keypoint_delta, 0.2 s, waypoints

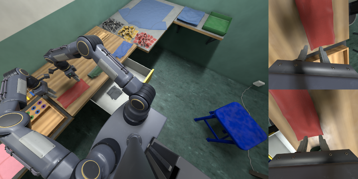R -460 646 384, 11 99 -9, -56 14 82, 34. L -597 644 243, 16 98 -12, 54 -19 -82, 34. Base. Head -55 66. Camera 1534, 0 91 41, 100 0 0

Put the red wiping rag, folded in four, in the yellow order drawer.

R511495480487503499502500507 L504496506491501496505499504 E501500
